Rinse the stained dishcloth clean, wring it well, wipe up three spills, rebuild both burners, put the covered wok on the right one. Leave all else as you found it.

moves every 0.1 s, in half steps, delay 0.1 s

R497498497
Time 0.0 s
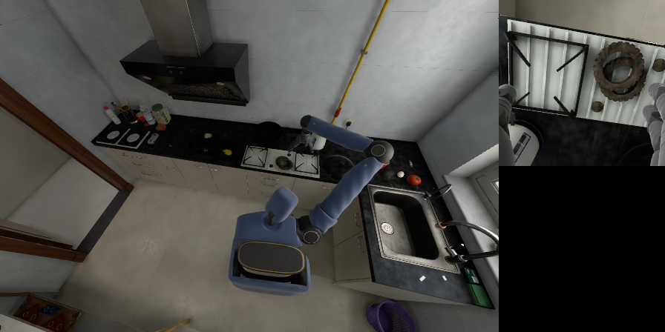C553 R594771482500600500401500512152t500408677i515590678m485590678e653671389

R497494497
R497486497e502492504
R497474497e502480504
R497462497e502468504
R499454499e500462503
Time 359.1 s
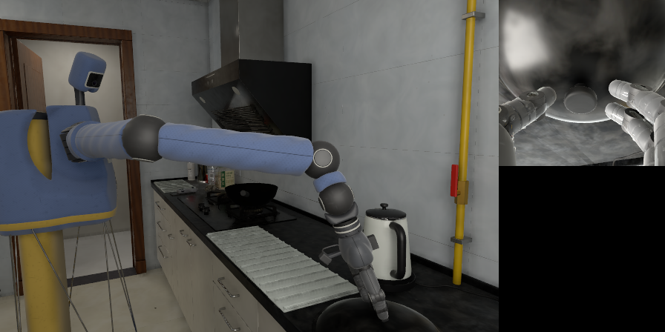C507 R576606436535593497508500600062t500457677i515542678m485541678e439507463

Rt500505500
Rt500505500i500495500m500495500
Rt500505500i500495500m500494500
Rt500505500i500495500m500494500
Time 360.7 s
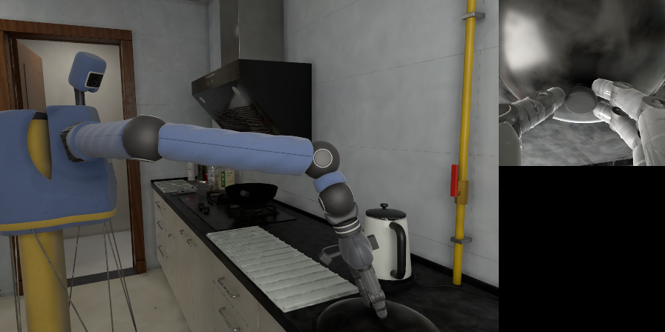C507 R576606436535593497508500600033t500468677i515521678m485526679e439507463

Rt500517495i500490496m500487496
Rt500525491i500484493m500482494
Rt500519493i500487495m500486495
Rt500520493i500486495m500484495
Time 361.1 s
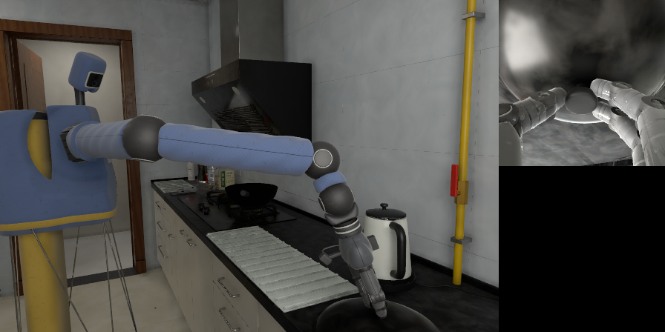C507 R576606436535594497508500600028t500471676i515519677m485524678e439507463

Rt500521492i500485494m500482494
hold
Rt500522492i500484494
Rm500481494
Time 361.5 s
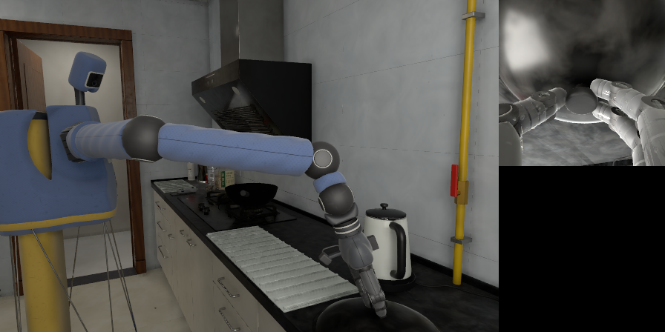C507 R576606436535593497508500600028t500471676i515519677m485524678e439507462

Rt500523492i500483494
hold
Rt500524491i500483493m500480493
R496492503
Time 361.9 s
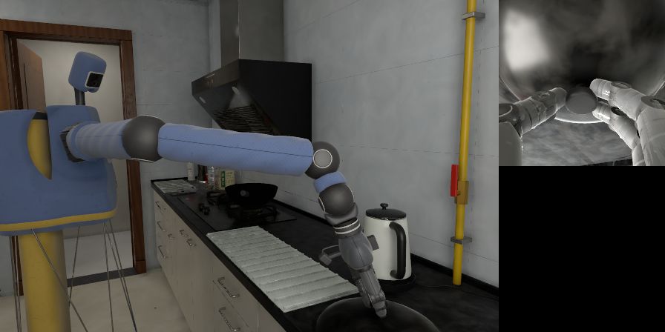C507 R576606436535593497508500600028t500471676i515519678m485524678e439507462

Rt500525491i500482493m500479493
Rt500525490
hold
hold
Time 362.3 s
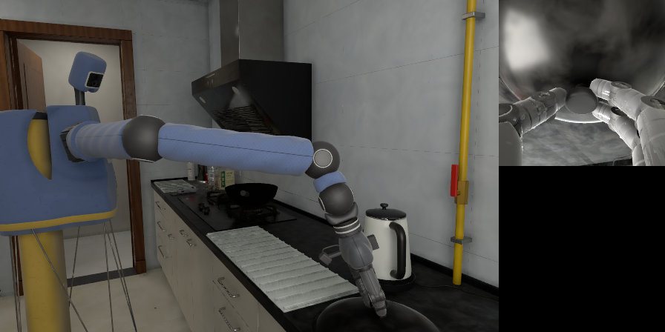C507 R577606436535593497508500600027t500471676i515519678m485524678e439507462

R494476501
R490460500e512486512
R488450498
R485448496
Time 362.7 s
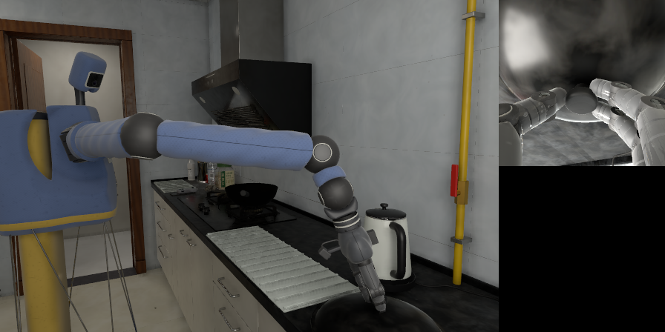C507 R576601436535594497508500600027t500471676i515519678m485524678e438505462

R488466498
hold
R496496503
hold
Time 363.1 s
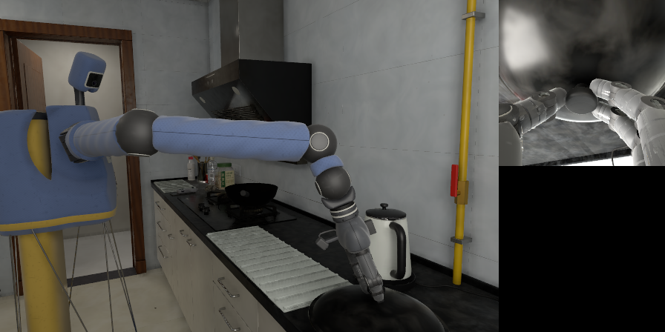C507 R575597436535593497508500600027t500471676i515519678m485524678e436503461

R493492505
R483486521
R470482539500498500500
R455476560500496500500
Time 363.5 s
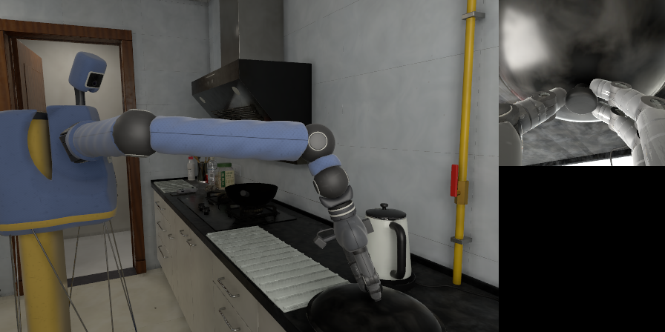C507 R573596438535594497508500600027t500471676i515519678m485524678e435503459

R443470576500496500500
R437470587500496500500
R436468591502496502500
R436470593502496502500
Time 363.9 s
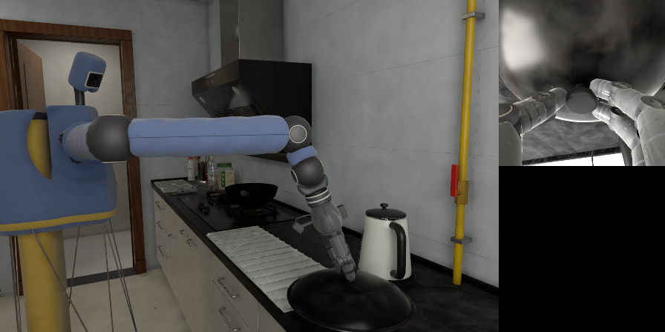C507 R561591454536593497505501600027t500471676i515519678m485524678e423506451

R438470593502494502500
R438470593502494502500
R440468595502496502500
R443468598500496502500
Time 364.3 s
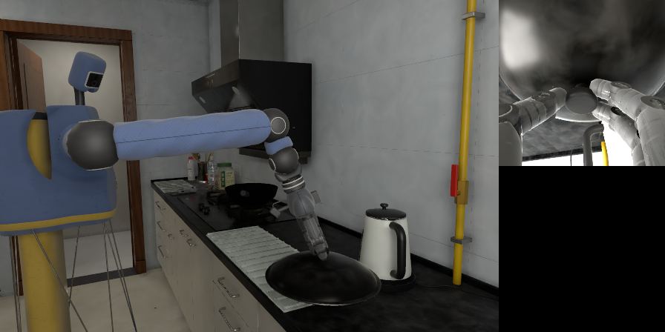C507 R549585473536593499502501600027t500471676i515519678m485524678e415509445

R447468602500494502500
R452468603
R456466604502496502500e509486507
R460466606502496502500e516480512
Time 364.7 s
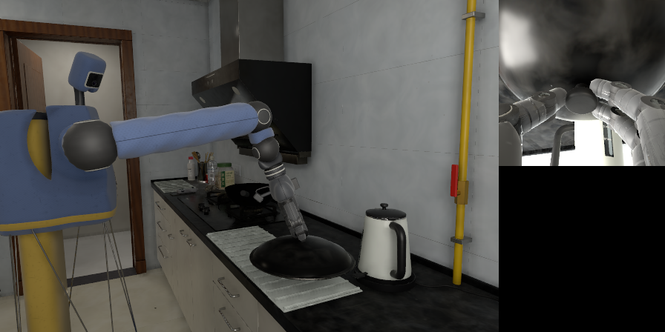C507 R538580494536593499500501600027t500471676i515519678m485524678e413509445

R465466607502496502500e525478514
R465466609502496502500e531480519
R467468607500496502500e536474523
R467466609500496502500e539468526
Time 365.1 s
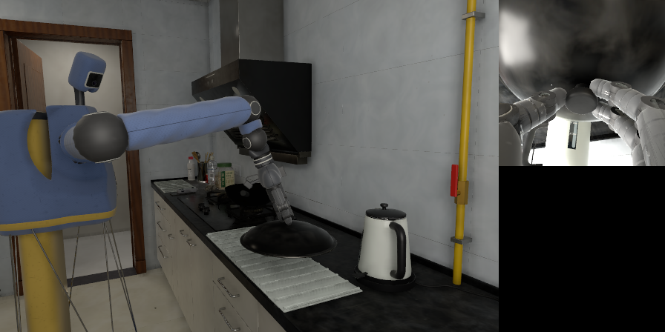C507 R531574516536593501497500600027t500471676i515519678m485524678e418505447

R468466606500496502500e541464530
R468466606502496502500e539464530
R468466606502496502500e542458536
R467466609500496500500e543454538
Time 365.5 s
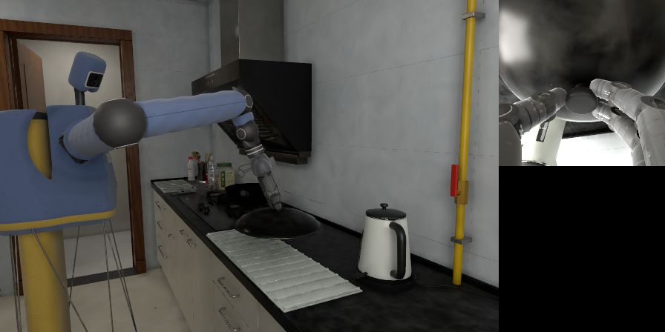C507 R525568538535594502494500600027t500471676i515519678m485524678e426497454

R467464611500496500500t500525491m500478492e542436544
R467466609500496502500e539418551
R468466604500496502500e537424553
R468466606502496500500e537436557
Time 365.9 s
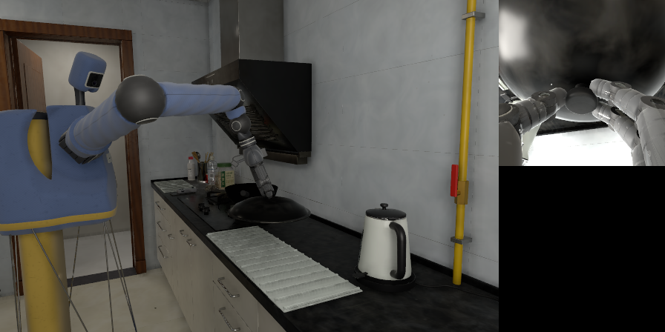C507 R519562561535594502492501600027t500471676i515519678m485524678e436483464

R468470606502496500500e534428563
R470472606500496500500e535426569
R471472608500496500500e541440577
R473476610502496502500e540454575
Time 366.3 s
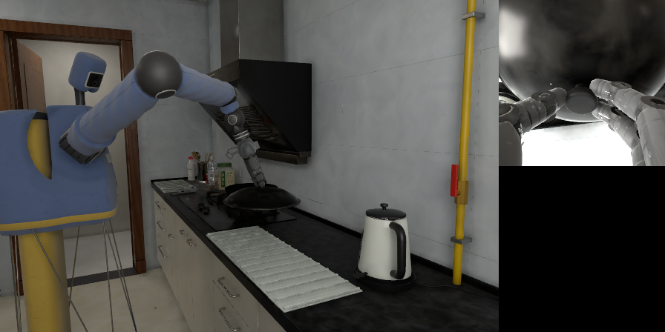C507 R513556583536593503489501599027t500471676i515519678m485524678e444466479

R475480609502496502500e541460578
R477482609502496500500e538458583
R477484611502496500500e527440595
R479486611500496500500e524438599
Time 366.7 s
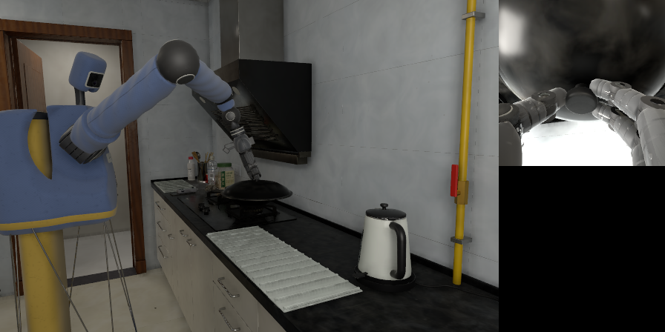C507 R508553607535594504487500599027t500471676i515519678m485524678e453455498

R481486610500496500500e526458597
R481490610502496500500e529476595
R481494610502496500500e530482597
R482492612502496500500e526484599
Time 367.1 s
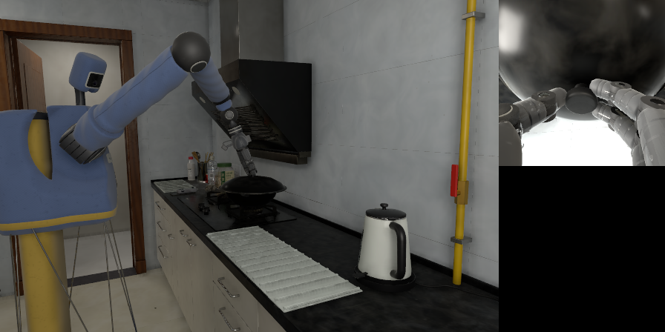C507 R505552630535594505484501599027t500471676i515519678m485524678e459443520

R482492612502496500500e522488600
R482490614502496500500e520490600
R481492610500496500500e518492600
R484496612500496500500e515496603
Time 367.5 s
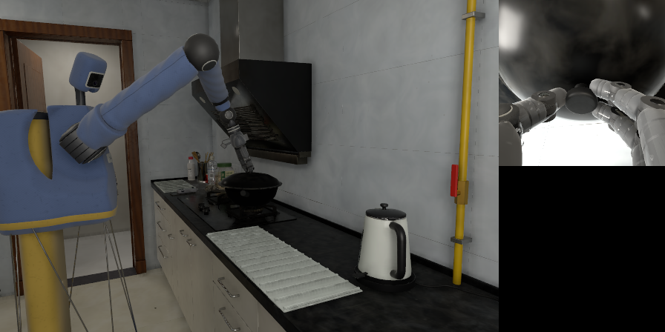C507 R502551654534594506482500598027t500471676i515519678m485524678e463439543

R488498611502496498500e510502600
R489502611502496498500e510508600
R491506611502496500500e508510602
R495510610502496500500e506516602
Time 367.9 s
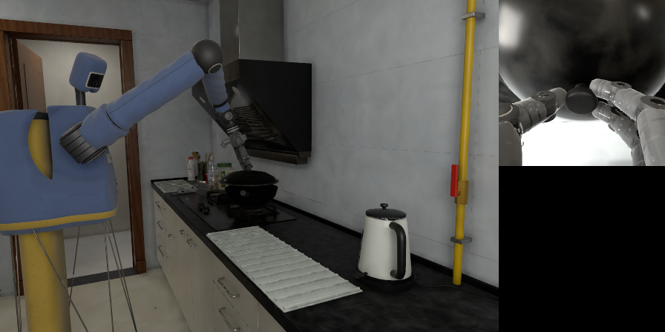C507 R500552678534594507479500598027t500471676i515519678m485524678e465438566

R500514611e506522602
R502516611502496498500e502526603
R503518609e498526602
R502518603500496498500e495530596
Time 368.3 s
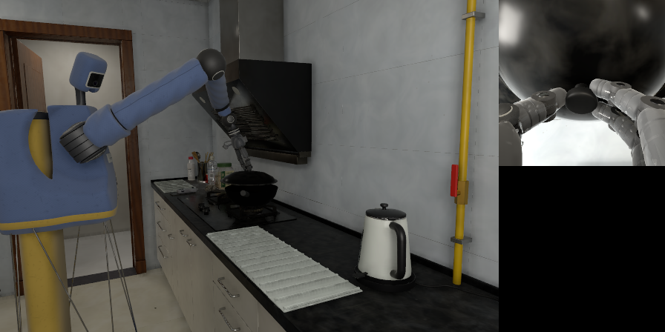C507 R500557701534594508477500597027t500471676i515519678m485524678e466441589

R503516593e494530588
R502512573502498500500e495526568
R500506551502498500500e497518545
R500500524
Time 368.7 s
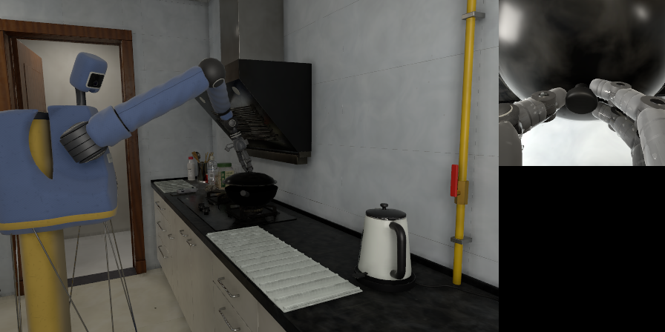C507 R501561719533594508476500597027t500471676i515519678m485524678e464446608

R497496509
hold
hold
hold
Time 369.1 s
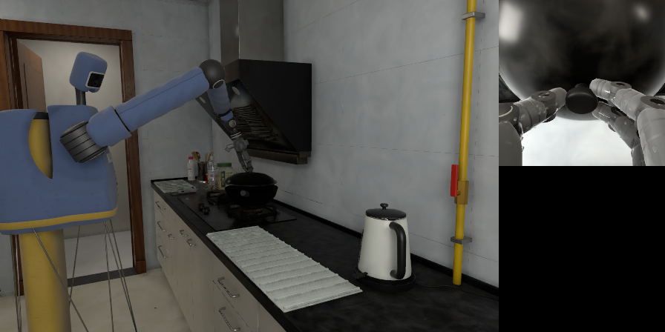C507 R501561721534594509475500597027t500471676i515519678m485524678e463447610

hold
R498498500
R500498500
hold
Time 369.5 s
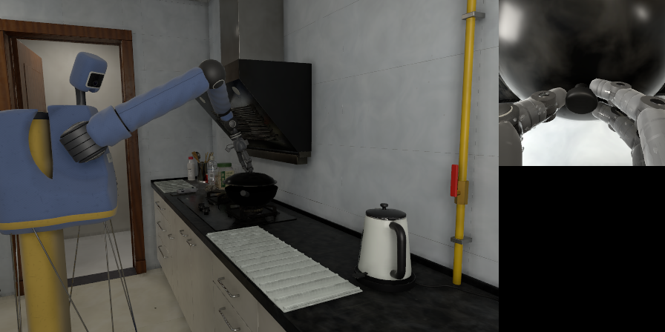C507 R501561721534594509475500597027t500471676i515519678m485524678e464447610

hold
R496496501
hold
R496502501
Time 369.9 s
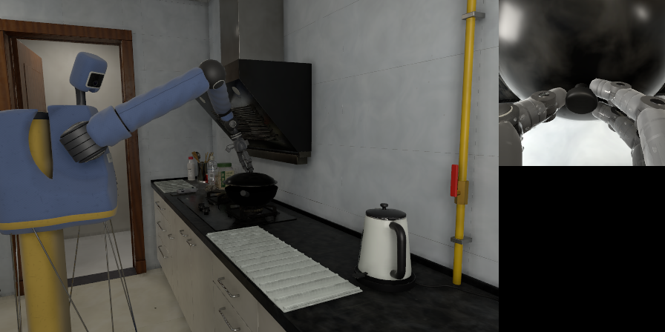C507 R502561721534594509475500597027t500471676i515519678m485524678e464447610

R494512501
R494520501
R494518503
R494516503
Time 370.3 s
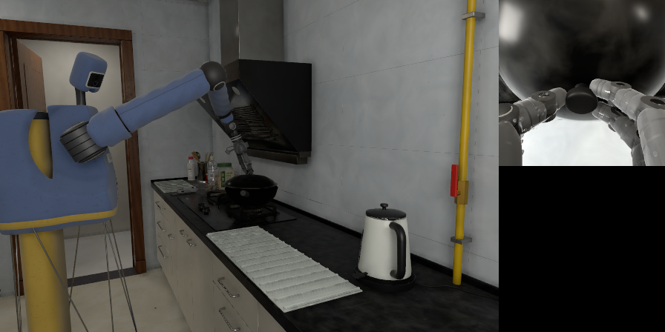C507 R501565721534594509475500597027t500471676i515519678m485524678e465449611

R496512501
R496508501
R496502501
hold
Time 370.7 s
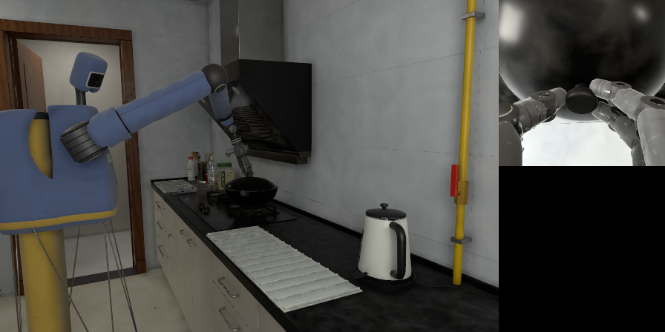C507 R501568721534594509475500597027t500471676i515519678m485524678e465451611

hold
R498496500t500520493i500486495m500482494
Rt500508498i500494498m500493498
Rt500499500i500501500m500501500
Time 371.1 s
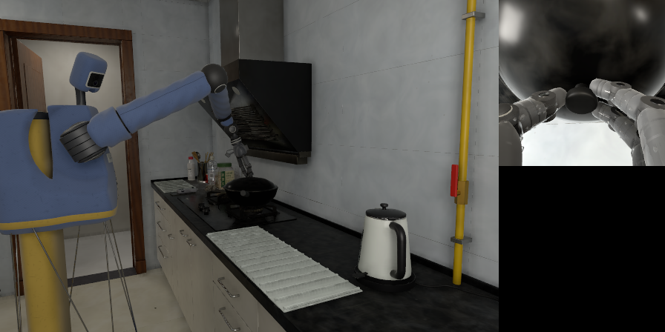C507 R501568721534594509475500597028t500471676i515519678m485524678e466451611

Rt500498500i500502500m500502500
Rt500497500i500503500m500503500
Rt500497500i500503500m500504500
Rt500489500i500517500m500512500
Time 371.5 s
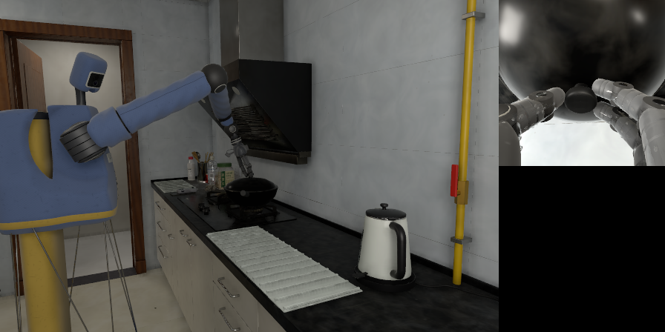C507 R501568721534594509475500597034t500468677i515522678m485526678e466451611

Ri500518500m500512500
Rt500494500i500514500
Rt500499500
Ri500501500
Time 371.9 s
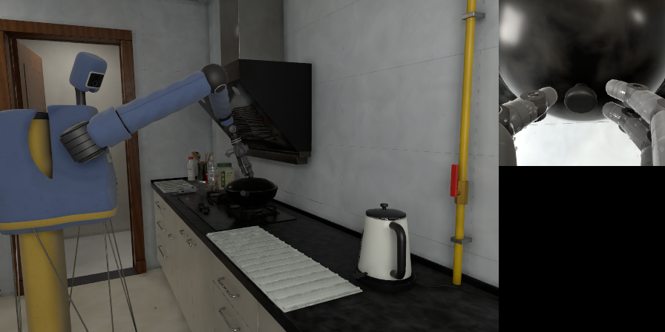C507 R501568721534594509475500597058t500458677i515539678m485538678e466451611

hold
hold
R490478500
R479458493500500498500e489476492
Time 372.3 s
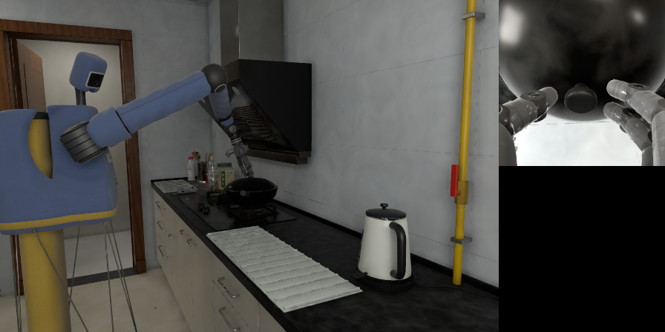C507 R501568721534594509475500597058t500459677i515539678m485539678e466451611

R454454481501500494500e487466482
R430464471503500491500e488464474
R413472465502498489500e488464474
R409478462502498489500e486468478
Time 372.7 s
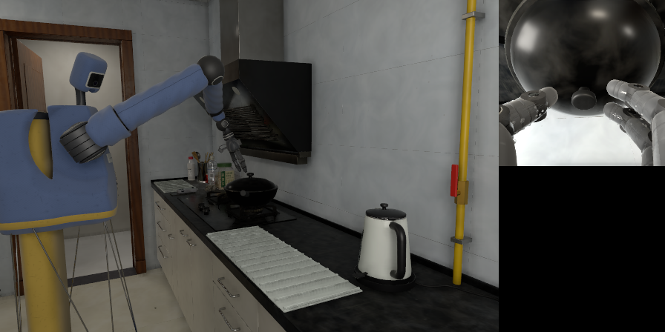C507 R491560717538592510475500597058t500459677i515539678m485539678e463444607

R407482460502500489500e485468484
R405484461502500489500e480468491
R405482463500498490500e462446502
R409484464500498490500e445432509
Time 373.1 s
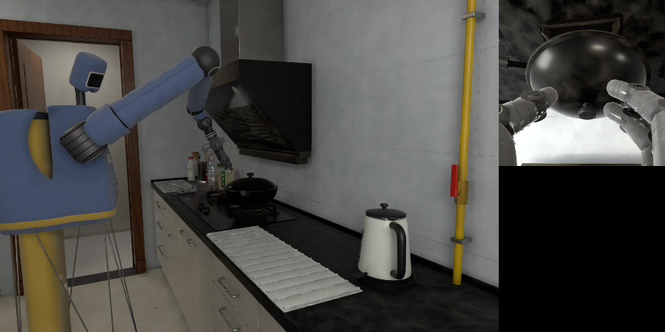C507 R471556708546588513474499596058t500459677i515539678m485539678e459435603

R424484470501500492500e455446509
R446490478501500496500e476474504
R474494488500500498500
hold
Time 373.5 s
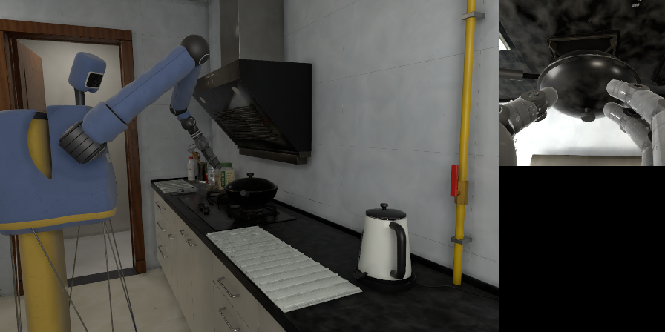C507 R458553702551585515473499596058t500459677i515539678m485539678e449424604

hold
hold
hold
hold
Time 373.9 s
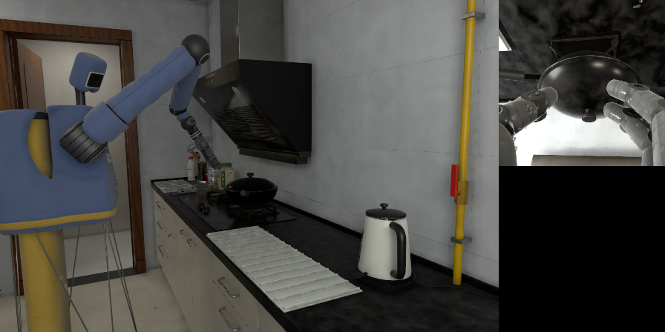C507 R458553702551585514473500596058t500459677i515539678m485539678e449423605

R494498501
R494498503
hold
hold
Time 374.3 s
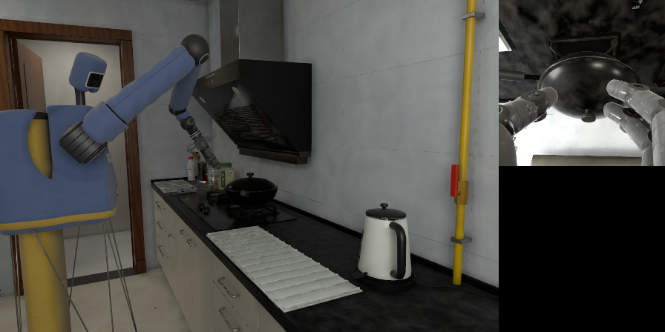C507 R457553702551585514473500596058t500459677i515539678m485539678e449423605

hold
hold
hold
hold
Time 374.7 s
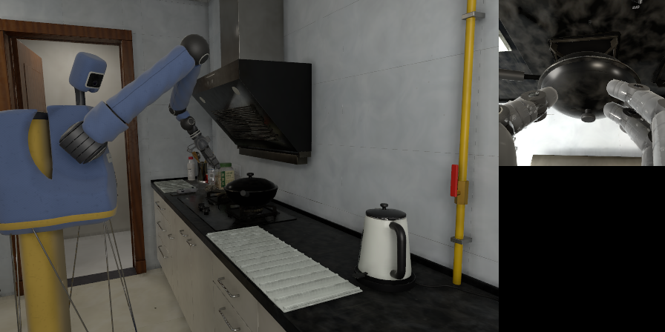C507 R457553702551585514473500596058t500459677i515539678m485539678e448423605

hold
hold
hold
hold
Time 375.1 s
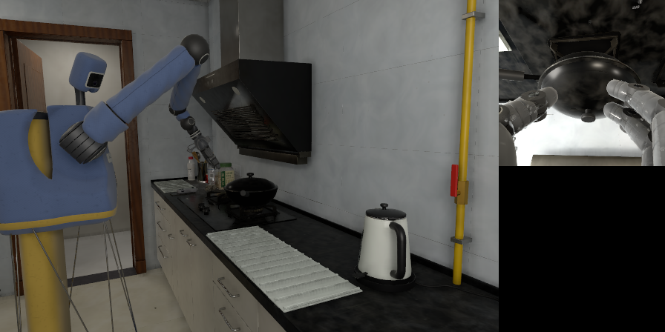C507 R457553702551585514473500596058t500459677i515539678m485539678e449423605

hold
hold
hold
hold
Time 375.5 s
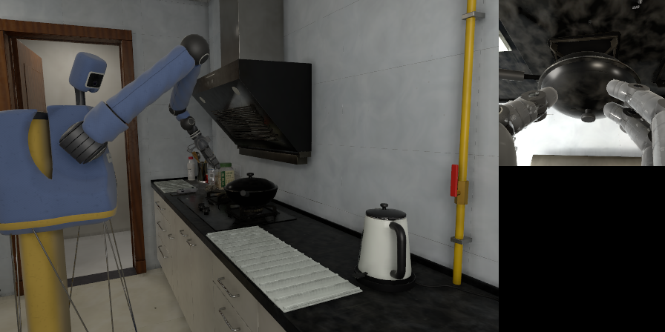C507 R457553702551585514473500596058t500459677i515539678m485539678e449423605

hold
hold
hold
hold
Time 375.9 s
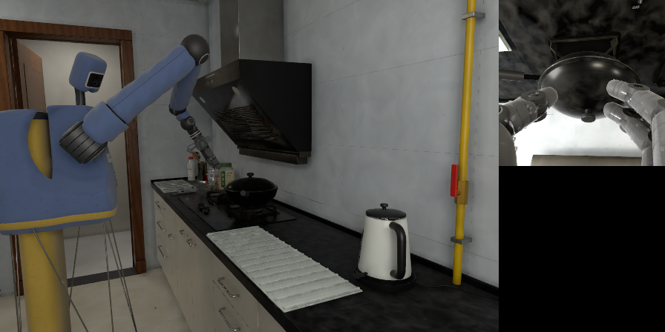C507 R457553702551585514473500596058t500459677i515539678m485539678e449423605

done
